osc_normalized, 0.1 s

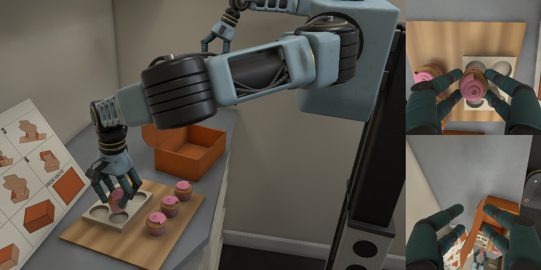R 478 -333 1165, 36 26 -90, -93 -1 -38, 28, tips 19 -22 131, 19 22 131, -19 21 131, -19 -21 131. L 489 290 953, 0 0 -100, 100 -1 0, 31, tips 19 24 131, 19 -24 131, -19 -24 131, -19 24 130. Base. Camera 71 848 1463, 30 -84 -45, -93 -35 3

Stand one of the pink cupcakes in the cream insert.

[0.000, 0.000, 0.000, 0.000, 0.000, 0.000, 0.50, 0.000, 0.000, 0.000, 0.000, 0.000, 0.000, 0.000, 0.000, 0.000, 0.000, 0.000, 0.000, 0.002, -0.005, -0.072, 0.000, 0.000, 0.000, 0.71, 0.000, 0.000, 0.000, 0.000, 0.000, 0.000, 0.000, 0.000, 0.000, 0.000, 0.000, 0.000, 0.000, 0.000, 0.000]
